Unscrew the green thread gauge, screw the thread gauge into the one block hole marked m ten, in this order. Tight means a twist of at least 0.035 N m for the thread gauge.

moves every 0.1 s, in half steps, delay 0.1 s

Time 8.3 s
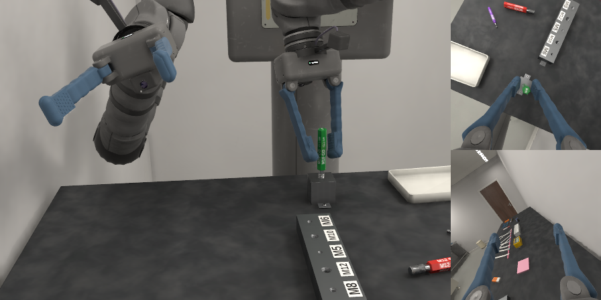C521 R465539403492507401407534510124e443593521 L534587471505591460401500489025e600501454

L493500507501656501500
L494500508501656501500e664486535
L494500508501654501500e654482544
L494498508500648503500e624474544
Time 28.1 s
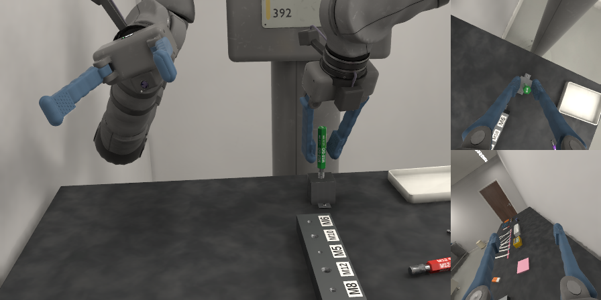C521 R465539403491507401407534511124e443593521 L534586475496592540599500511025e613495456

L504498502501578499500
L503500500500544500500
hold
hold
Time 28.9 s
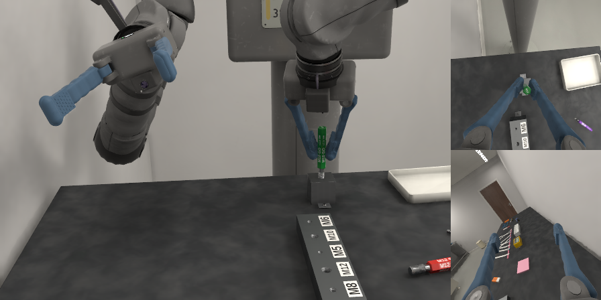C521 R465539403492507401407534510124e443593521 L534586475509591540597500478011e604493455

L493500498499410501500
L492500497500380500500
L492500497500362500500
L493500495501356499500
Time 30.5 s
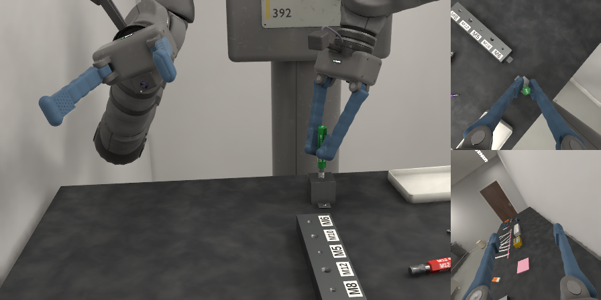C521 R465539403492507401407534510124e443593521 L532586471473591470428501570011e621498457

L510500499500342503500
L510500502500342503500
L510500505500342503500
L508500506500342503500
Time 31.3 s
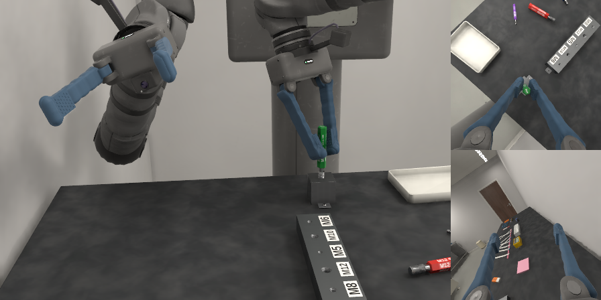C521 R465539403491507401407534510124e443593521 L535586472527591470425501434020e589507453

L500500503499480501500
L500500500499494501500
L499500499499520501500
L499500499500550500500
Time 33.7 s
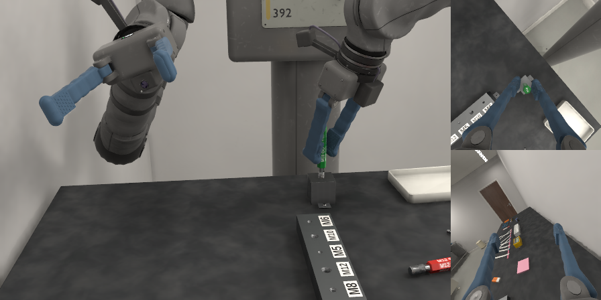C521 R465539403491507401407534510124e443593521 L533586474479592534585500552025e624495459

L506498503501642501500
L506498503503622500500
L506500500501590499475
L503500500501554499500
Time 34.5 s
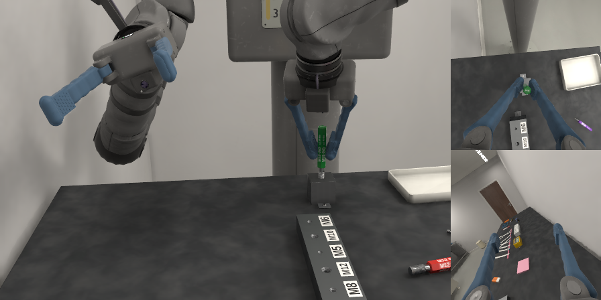C521 R465539403492507401407534510124e443593521 L534586475510591540597500476011e604493455

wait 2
L497498500499472501500
L496498498499444501500e552506504
L494498500499404501500e589512508
L493498498500378500500
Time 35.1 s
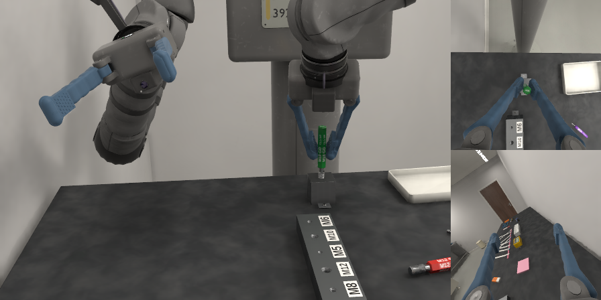C521 R465539403492507401407534510124e443593521 L534586475501591541600500498011e610494456

L492498497500362500500
L493500495501356499500
L495498494503362500500
L495498494503370500500
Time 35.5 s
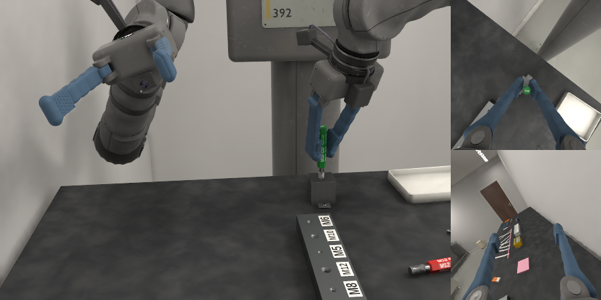C521 R465539403492507401407534510124e443593521 L533586474474592530576501565011e627495460

L497498494503378500500
L497498494503382500500e537486520
L500500494501384501500e524492511
L500500494501384501500
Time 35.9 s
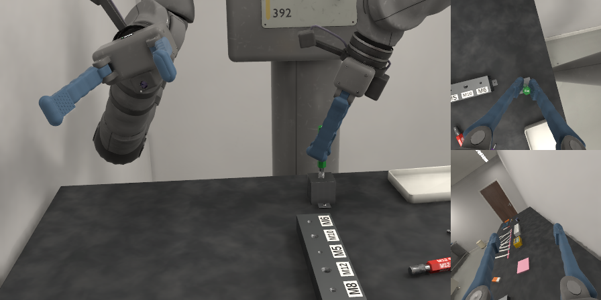C521 R465539403492507401407534510124e443593521 L532586473461592508523501597011e634493463

L503500494501382501500
L503500494503378500500
L504500496504368502500
L506500495503358503500e403522461
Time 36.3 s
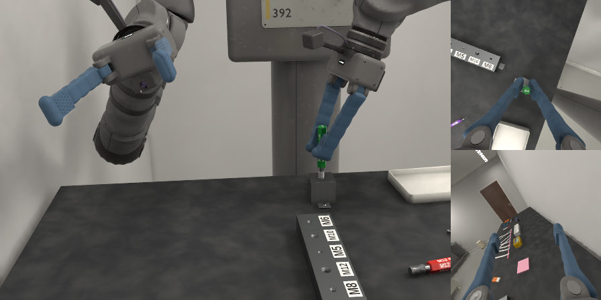C521 R465539403492507401407534510124e443593521 L532586472464592483461501592011e630496461

L507500496503352503500e372518460
L509500498500348503500
L510500499500346503500
L508500500499350501500
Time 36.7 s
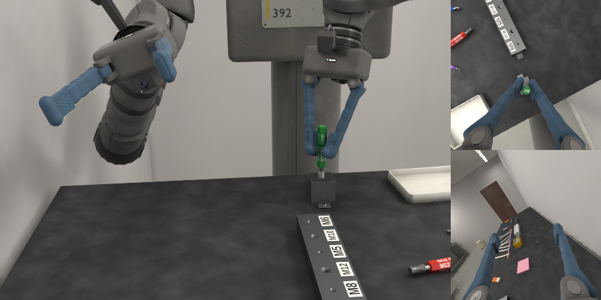C521 R465539403491507401407534510124e443593521 L533586471485591462407501537011e610498455

L508500503499370501500
L505500506499398501514
L503500506499434501500
hold
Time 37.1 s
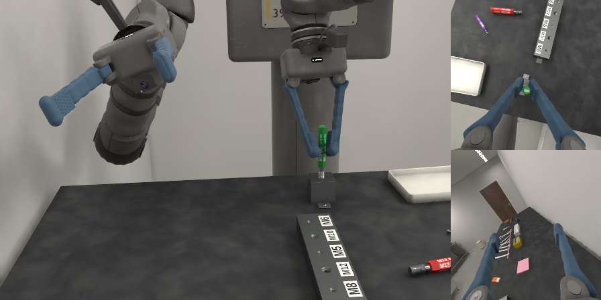C521 R465539403491507401407534510124e443593521 L534586471509591460402500478015e595502454

L500500503
L500500500501502501500
L499500499501528501500
L499500499500558500500
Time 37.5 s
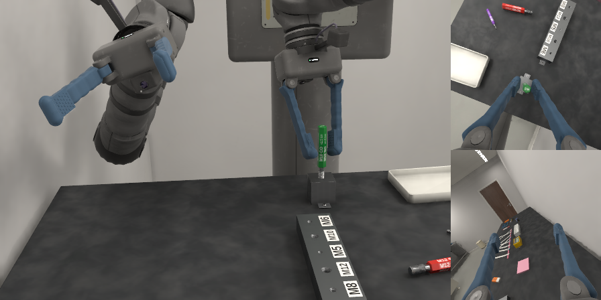C521 R465539403492507401407534510124e443593521 L534586472510591461403500475025e595502454

L496500498500592500500
L494500500500618500500
L494500503500634500500e632478518
L494498505501642501500e649482527
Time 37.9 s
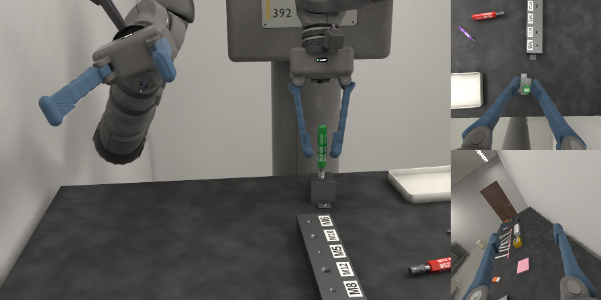C521 R465539403492507401407534510124e443593521 L533586471489591461404500529025e608499454

L494498508501646501500e651484535
L494498508501646501500e641484542
L494498508500640503500e614478542
L495498507501634504500e578460538
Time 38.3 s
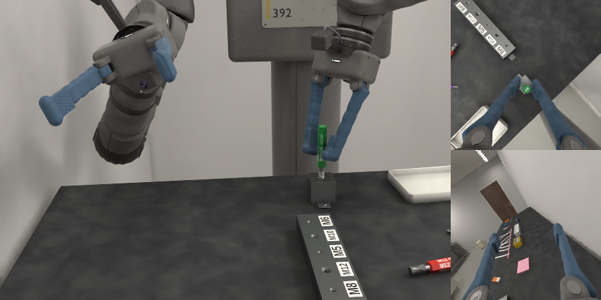C521 R465539403492507401407534510124e443593521 L533586472466592480451501587025e628496460

L497496506501626504500
L497496503501618504500
L497496503501612504500
L498496504501612501500
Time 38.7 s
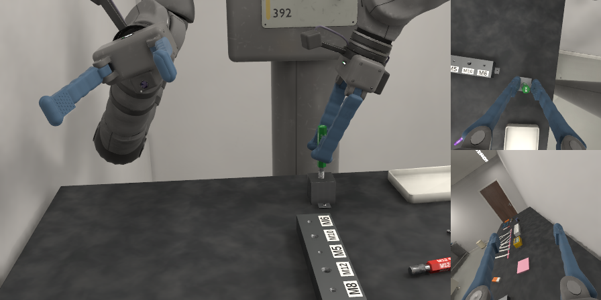C521 R465539403492507401407534510124e443593521 L533586474460592505513500599025e634491463

L498498504501612501500
L500498506501618501500e462530476
L503498506501628501500e442532472
L504498507501628501500e428522471
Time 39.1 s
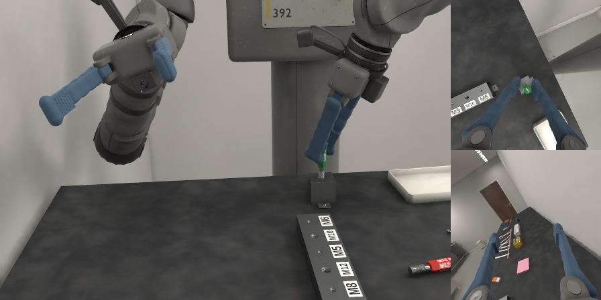C521 R465539403492507401407534510124e443593521 L533586474471592527567500574025e629494461

L504498507501614501500
L503498506501584501475
L503498503501550501500
L501500501
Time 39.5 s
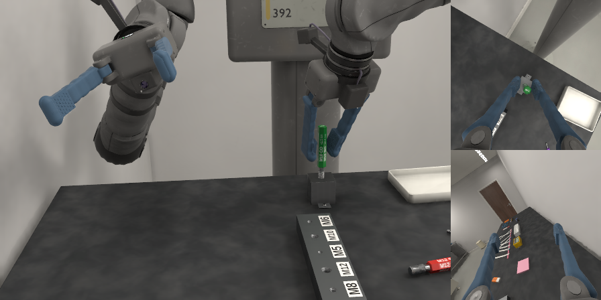C521 R465539403491507401407534510124e443593521 L533586475487591538595500532025e619495457

hold
hold
hold
L500500500500486500500
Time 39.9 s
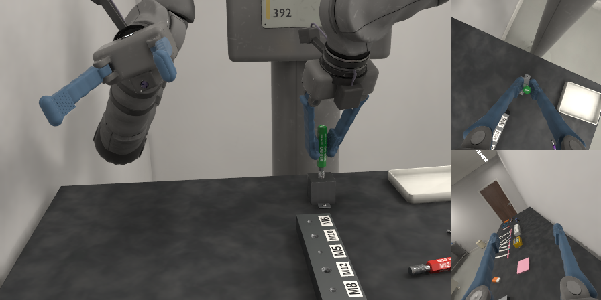C521 R465539403492507401407534510124e443593521 L533586475488591539596500528011e618495457

L497500500500462500500
L496500498500430500500
L494500497500400500500
L496500496500382500500e574488528
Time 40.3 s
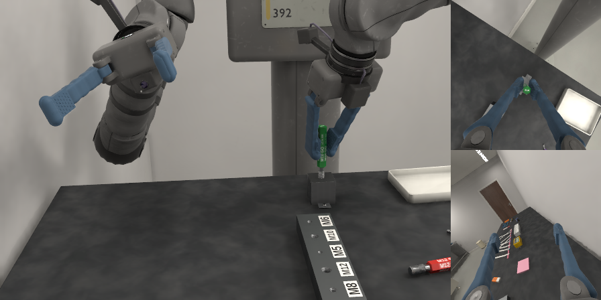C521 R465539403492507401407534510124e443593521 L533586474478592534584500554011e625495459

L496500496501376499500
L497500494503378500500e550482525
L497500494503382500500e535490517
L500500494503384500500
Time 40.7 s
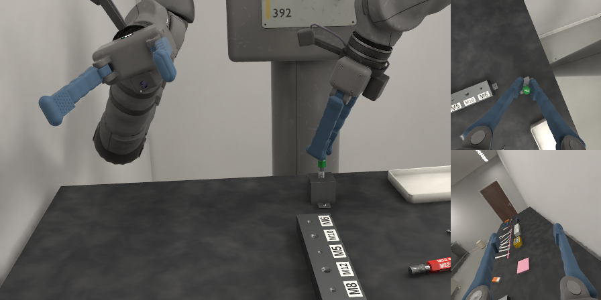C521 R465539403492507401407534510124e443593521 L532585474462592513535501594011e633493463

L500500494503384500500
L502500496503380500500
L503500494501376501500
L504500496501368501500
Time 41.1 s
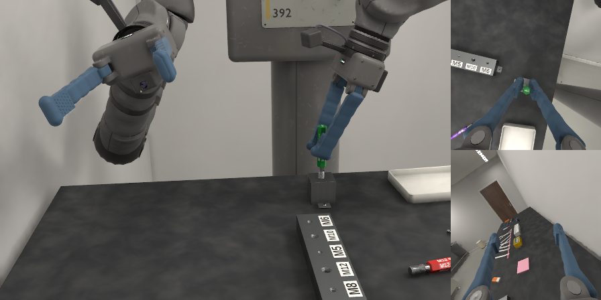C521 R465539403492507401407534510124e443593521 L532585472462592488474501597011e632494462

L506500495503362503500e401524463
L507500496503356503500e373518461
L509500498501354501500e356514466
L507500499501352501500e350518472
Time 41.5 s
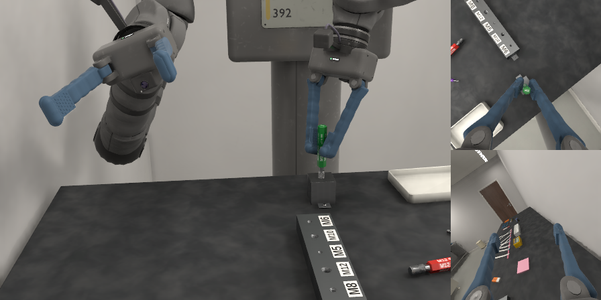C521 R465539403492507401407534510124e443593521 L533585471478591466416500554011e616497456

L508500500499354501500
L507500502499372501500
L506500503499398501514
L504500504499434501500
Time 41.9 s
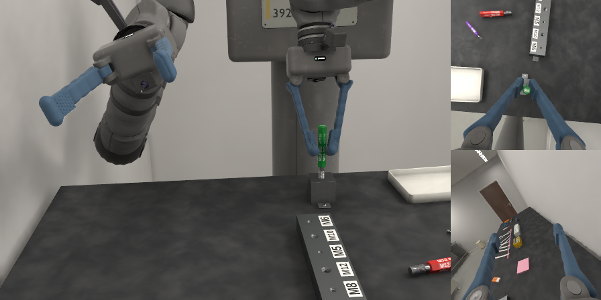C521 R465539403491507401407534510124e443593521 L534585471505591460401500487011e597500454

hold
hold
hold
L500500500
